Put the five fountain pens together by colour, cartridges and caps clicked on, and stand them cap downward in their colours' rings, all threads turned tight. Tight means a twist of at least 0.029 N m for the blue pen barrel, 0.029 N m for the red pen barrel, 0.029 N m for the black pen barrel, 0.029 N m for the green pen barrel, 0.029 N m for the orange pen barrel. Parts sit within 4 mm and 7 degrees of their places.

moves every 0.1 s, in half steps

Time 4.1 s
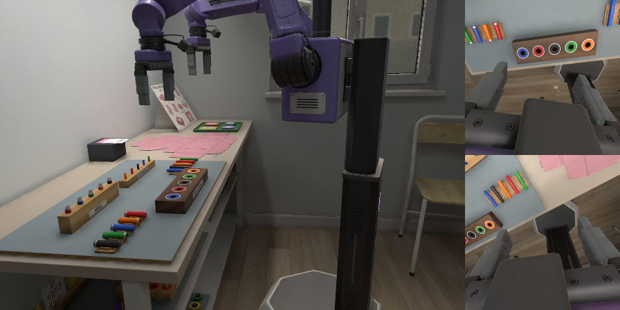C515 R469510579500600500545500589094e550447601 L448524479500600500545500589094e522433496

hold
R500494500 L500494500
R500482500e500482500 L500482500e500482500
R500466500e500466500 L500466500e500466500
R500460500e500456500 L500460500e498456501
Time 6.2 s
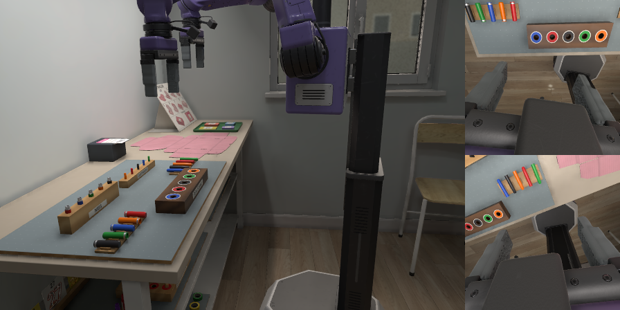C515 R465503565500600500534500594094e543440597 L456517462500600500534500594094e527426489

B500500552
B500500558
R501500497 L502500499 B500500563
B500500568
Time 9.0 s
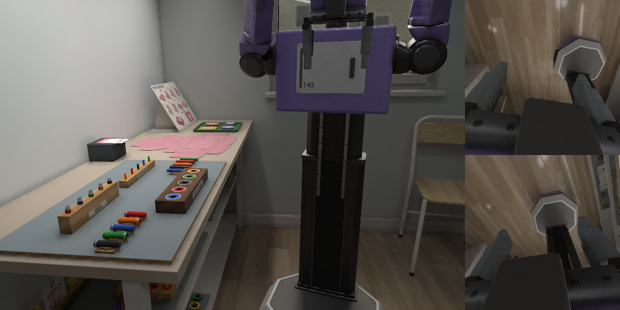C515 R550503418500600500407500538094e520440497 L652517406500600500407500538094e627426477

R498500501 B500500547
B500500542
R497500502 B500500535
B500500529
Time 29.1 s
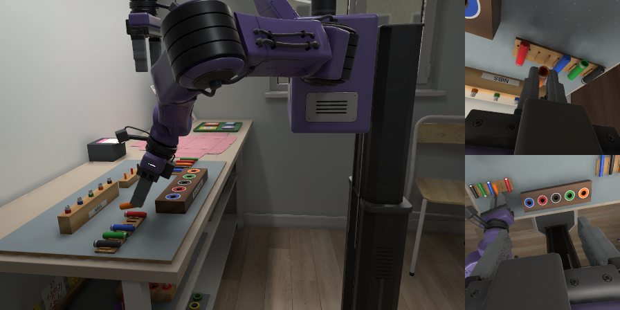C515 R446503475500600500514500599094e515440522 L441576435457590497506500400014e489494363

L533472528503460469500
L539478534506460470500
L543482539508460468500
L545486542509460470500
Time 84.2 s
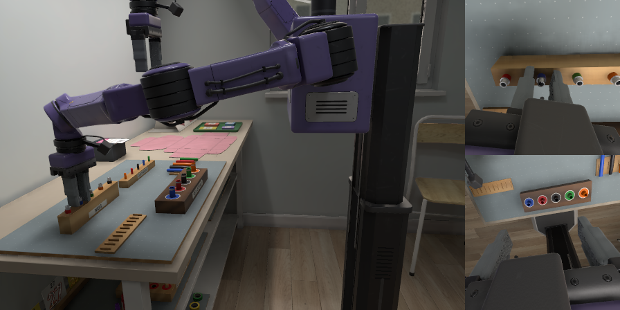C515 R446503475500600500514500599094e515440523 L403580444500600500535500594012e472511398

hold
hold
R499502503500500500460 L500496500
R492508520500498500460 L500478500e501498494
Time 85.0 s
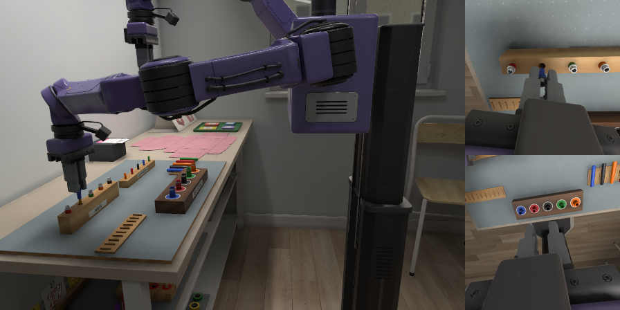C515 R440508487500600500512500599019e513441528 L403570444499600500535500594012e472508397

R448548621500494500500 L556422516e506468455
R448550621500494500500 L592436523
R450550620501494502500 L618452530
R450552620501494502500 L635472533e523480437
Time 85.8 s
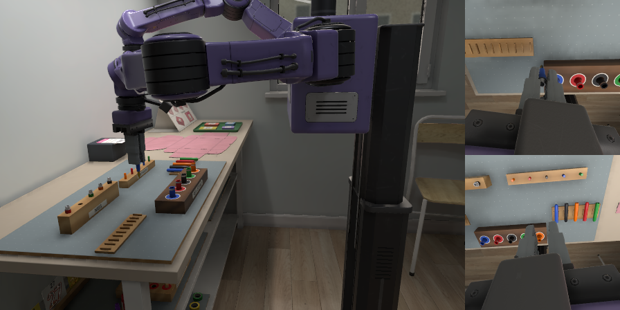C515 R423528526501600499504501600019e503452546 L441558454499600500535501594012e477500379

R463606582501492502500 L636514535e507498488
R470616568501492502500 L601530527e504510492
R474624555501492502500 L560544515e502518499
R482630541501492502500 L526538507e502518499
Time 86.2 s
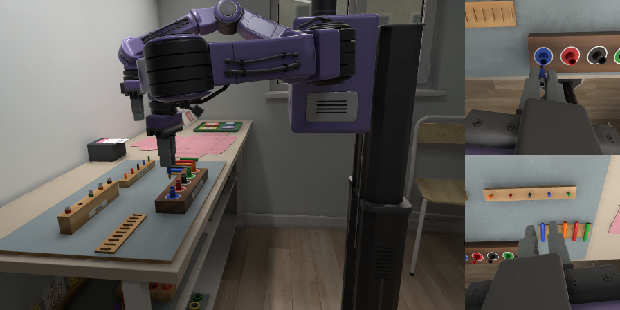C515 R419547538500600500499500600019e497463551 L456563458499600500535500594012e478501377

R484634530
R490636518501494502500
R495632511501494502500
R498612504
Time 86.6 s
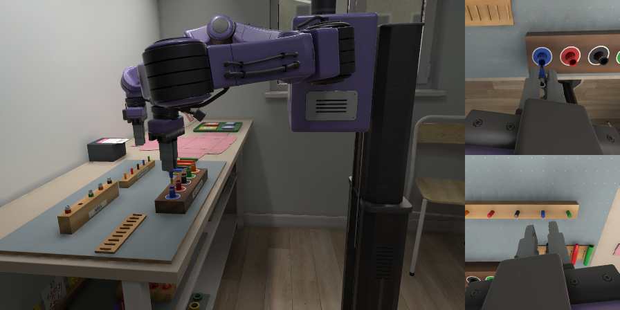C515 R417569541501600500495500600019e492475552 L457564458500600500535500594012e479502377

R498586501500496500500
R499550498
hold
R501506497499500503500
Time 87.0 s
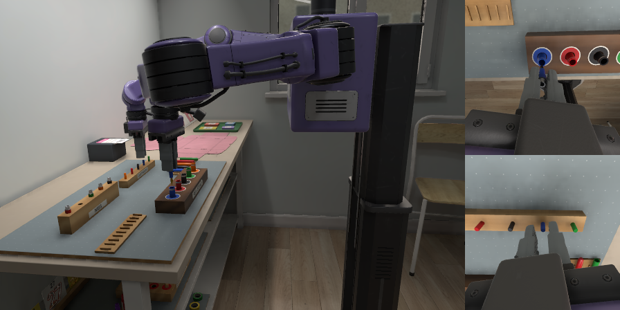C515 R417578541501600500494500600019e489483551 L457564458500600500535500594012e479502377

hold
hold
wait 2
R500502500 L499508498
R500506500 L499516498
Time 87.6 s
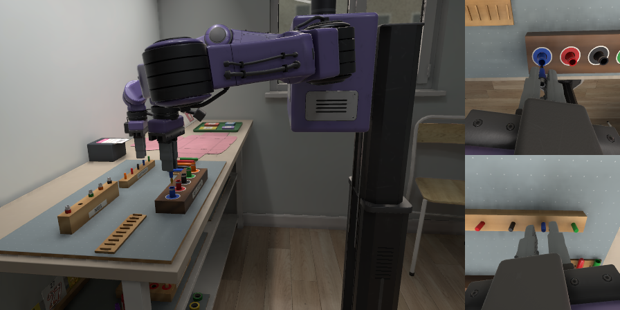C515 R417578541500600500494500600019e490482551 L457564458500600500535500594012e478502377

R500508500 L501530497
R500510500 L500538500
R498510501 L500544500
R498510501 L500544500e503528501
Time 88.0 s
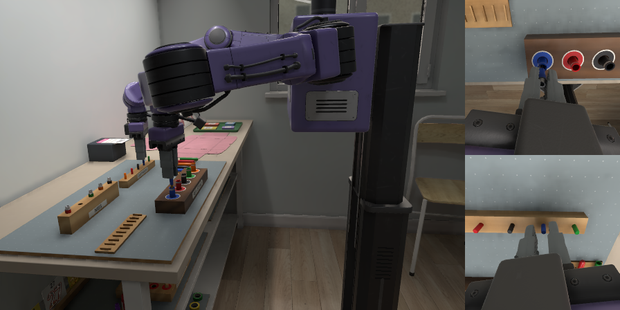C515 R417580541500600500494500600019e489483551 L457570458500600500535500594012e479505378

R500510500 L500538500
R500510500 L502534499
R502510499 L500530500
R500510500 L502530499
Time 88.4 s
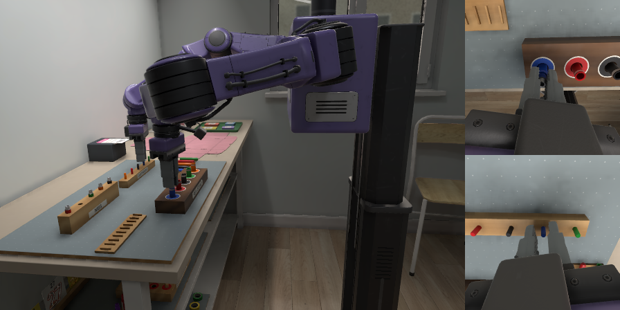C515 R417581541500600500494500600019e489485550 L457576458500600500535500594012e479508378

R500512500 L500530500
R498512501 L502536499
R497514499 L499534498
R494514499 L501532497
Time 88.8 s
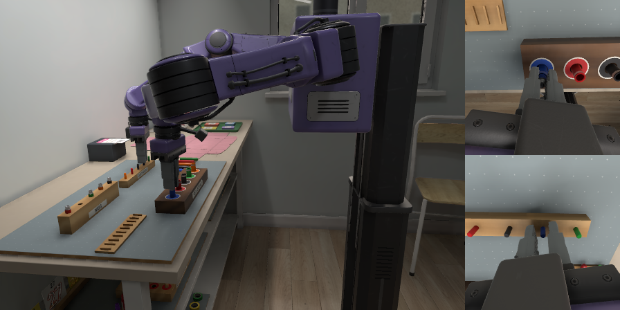C515 R417583541499600500494500600019e489486550 L457577458499600500535500594012e479508378

L501516497
L501500497
L501496497e502502496
Le502504499
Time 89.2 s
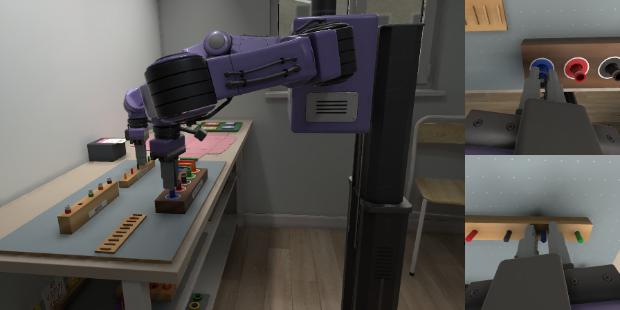C515 R416585541500600500494500600019e489487550 L457576458500600500535500594012e479508378

L502496499
hold
hold
hold
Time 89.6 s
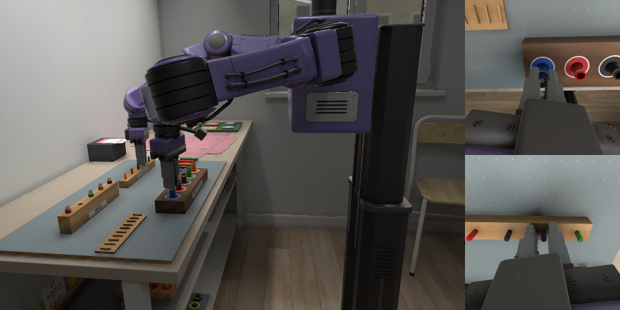C515 R417584541500600500494500600019e489487550 L457576458500600500535500594012e479508378

hold
hold
R503500501500500500481 L500500500500500500513
hold
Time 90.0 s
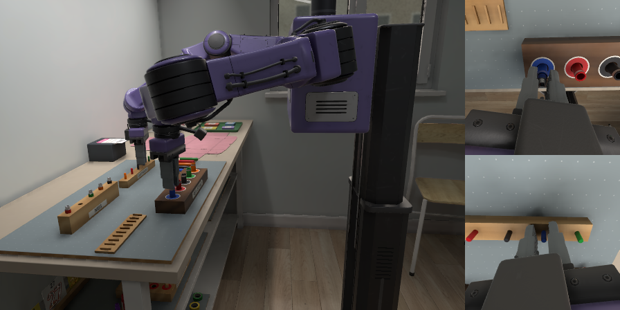C515 R417584541500600500494500600019e489487550 L457576458500600500535500594025e479508378

R500500500 L500500500
hold
hold
hold
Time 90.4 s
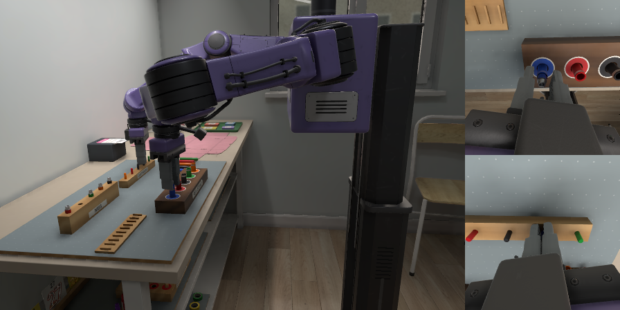C515 R417584541500600500494500600006e489487550 L457576458500600500535500594025e479508378

R500496500 L500496500
R500480500 L500480500
R502460499 L496462498
R504434492e511452509 L475448488
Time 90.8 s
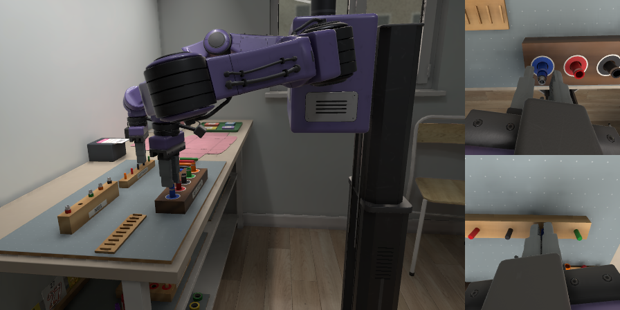C515 R416582541500600500494500600006e489485550 L457574458500600500535500594025e479507378

R512418478e515438509 L449446476
R525414450 L417460461
R537422423 L396476451e501492497
R547438397 L384490445e500502500
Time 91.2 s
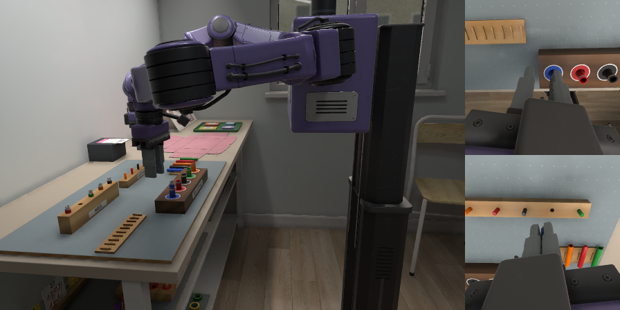C515 R420569535499600500494500600006e492473550 L446566453500600500535500594025e479503376

R554454385 L380494442e497508507
R558466378 L380498442e493506514
R560476377 L382500444e486506526
R560482377 L382504444e483508533
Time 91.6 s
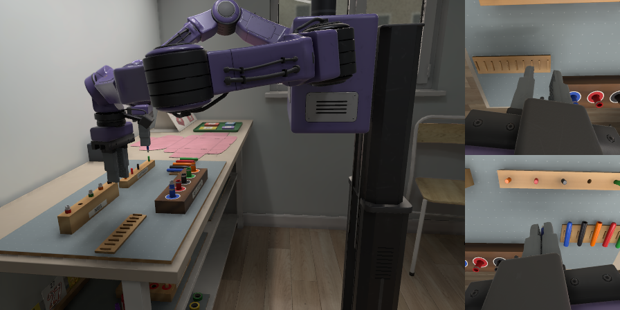C515 R429562515499600500494500600006e495463542 L426565443501600500535500594025e478504378

R560486377 L380506445e482508541
R558488378 L383516446e476512554
R558488378 L392524449e476518561
R558490378 L424538464
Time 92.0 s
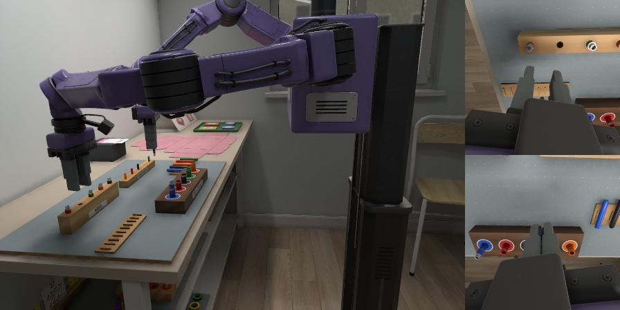C515 R438559495500600500494500600006e498457532 L406567434501600500535499594025e475506387

R560490377 L458546480
R560492377e513496436 L484536494
R560494377e505508453
R559500379e492524467
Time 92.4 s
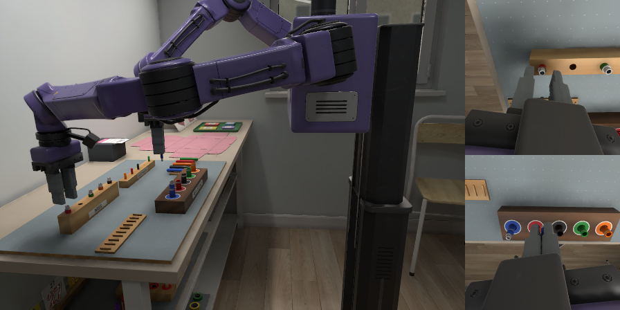C515 R448558474500600500494500600006e500456521 L401573432500600500535500594025e473509391

R555508387e485536474
R540526416e479544483
R523536451e477544494
R508532480e481532500
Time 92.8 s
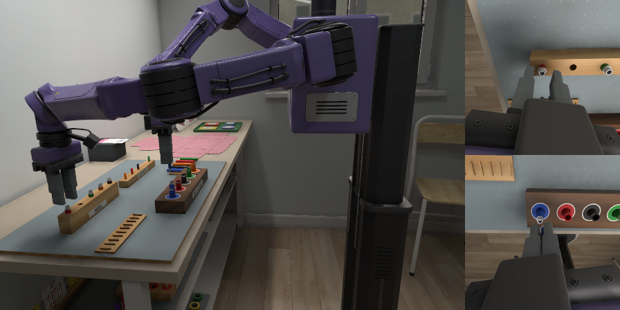C515 R456561458500600500495500600006e497463517 L401573432500600500535500594025e473509391

hold
hold
hold
hold
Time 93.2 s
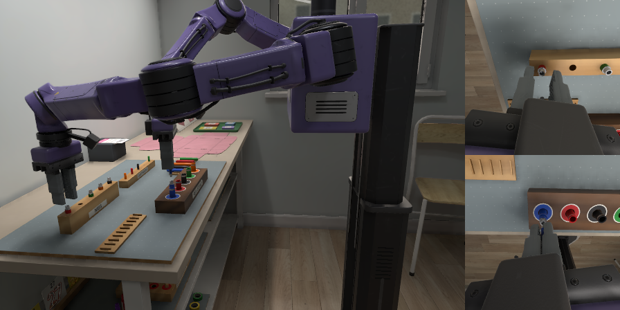C515 R456563458500600500494500600006e496465517 L401573432500600500535500594025e474509391

hold
R500506500 L500514500
R503512501e493512504 L500528500
R503518501e488518508 L500538500
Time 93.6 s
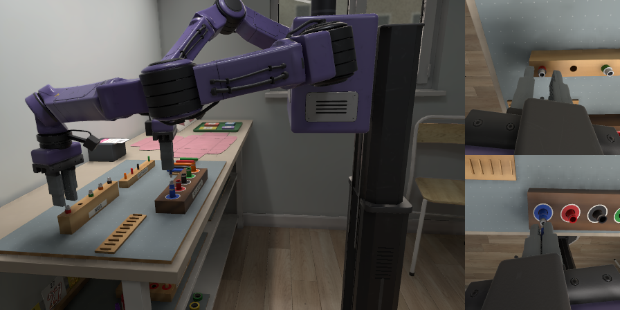C515 R456564458500600500494500600006e496465517 L401575432500600500535500594025e474509391

R500516500e488520510 L500536500
R500516500e492516506 L500524500
R500514500e494512502
R501516502 L502502499
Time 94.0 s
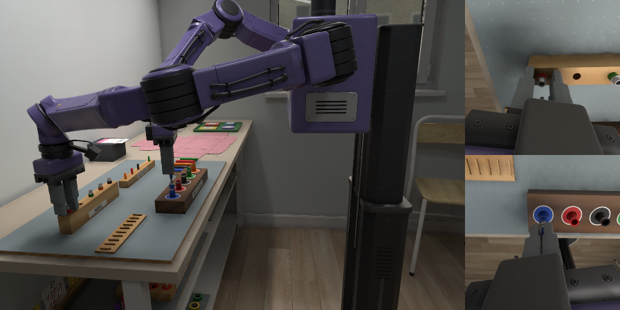C515 R456567458500600500494500600006e494468519 L401580432500600500535500594025e474511392

R500516500
R501516502 L500502500
R500512500
hold
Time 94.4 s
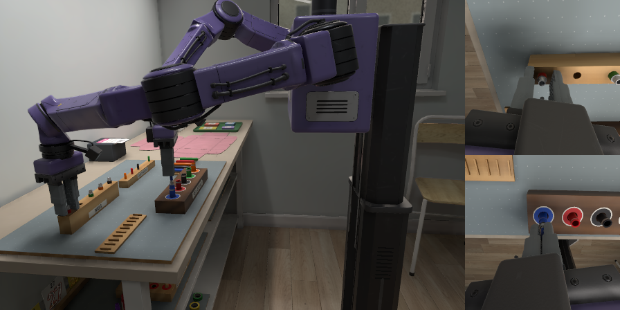C515 R456568458500600500494500600006e494469518 L401580432500600500535500594025e474511392

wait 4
L498500501
hold
hold
R501514502 L498500501
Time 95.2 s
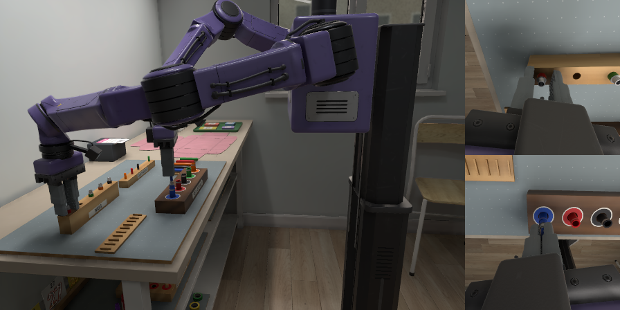C515 R456568458500600500494500600006e494469518 L401580432500600500535500594025e474511392

R501520502
R501526502
R500526500e491522501
R500528500
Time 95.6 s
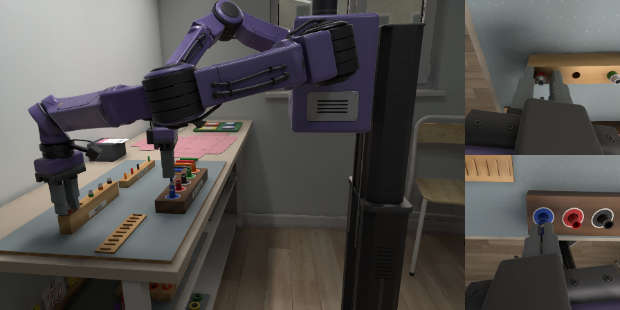C515 R456569458499600500494500600006e493470518 L401580432500600500535500594025e474511392

R500524500
hold
hold
hold
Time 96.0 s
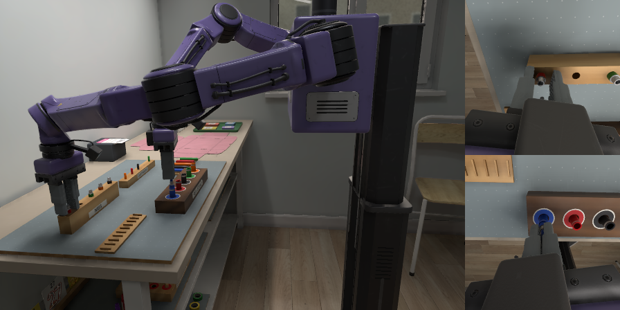C515 R456570458499600500495500600006e493471519 L401580432500600500535500594025e474511392

R501508502
R501502502500498500513 L497502499499500498475
hold
R500496500500500500500
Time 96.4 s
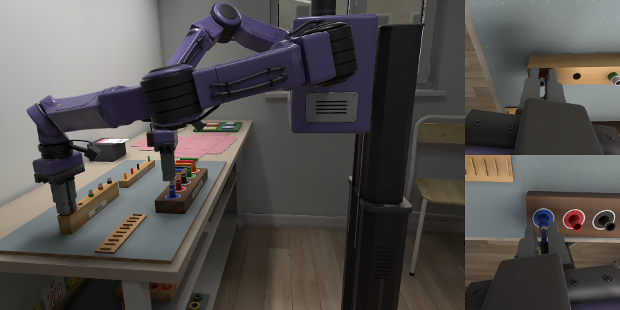C515 R456570458500600500494500600019e493471519 L401580432500600500535500594012e473511393

R500496500
R500494500 L498498501
R500478500 L498482501
R498458504 L498464501
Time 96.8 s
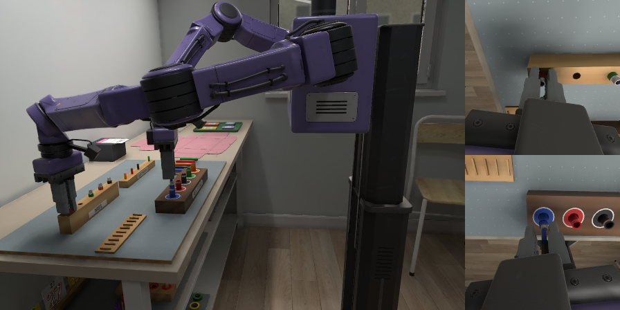C515 R456568458500600500494500600019e493470519 L401579432501600500535500594012e473511393

R485442522 L500444500501500502500
R470442541 L504434502
R448458570e494490557 L515426509e503472476
R432480593e489506567 L532426522e505472475
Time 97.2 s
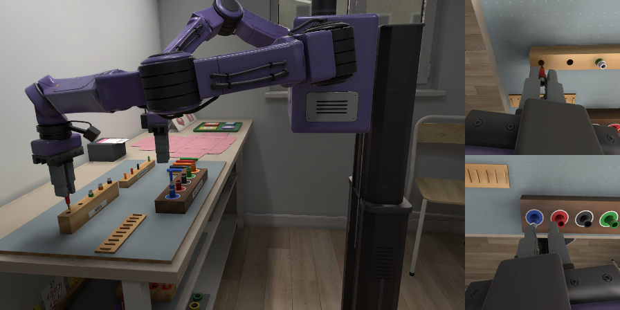C515 R451560465500600500494500600019e494465524 L402568433500600500535500594012e473506390

R420498611e485518572 L558436541e510476465
R416506616e486524567 L582452559e512478463
R419508616e488530561 L601468570e512482468
R417510614 L611478573e510486475
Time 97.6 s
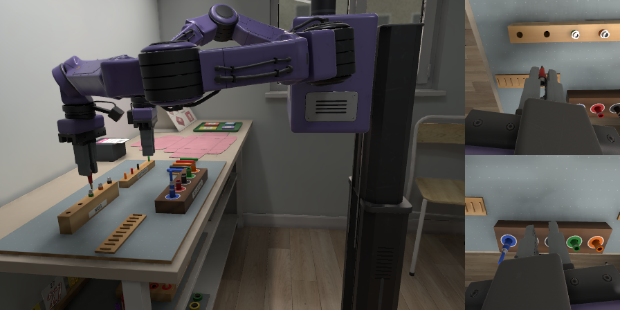C515 R437560484500600500494500600019e492469536 L415560442499600500535500594012e475502384

R417512614 L612488575e506488484
R417516614 L612492575e503488491
R417524614 L613496576e498490504
R420534611 L613496576e496488508
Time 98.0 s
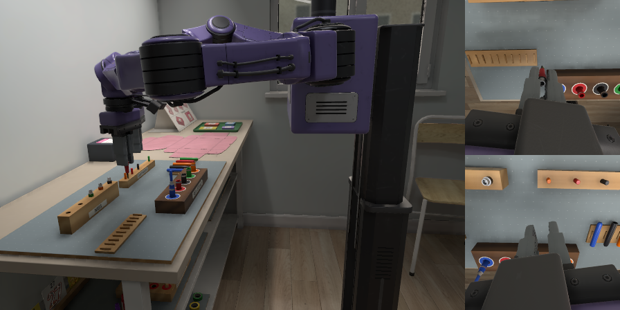C515 R423563503500600500494500600019e490476543 L433558454499600500535500594012e476500382

R426550602 L613496576e492490517
R438568587 L612502575e489494524
R458574556 L610508576e485498536
R478570529 L601516570e485500539
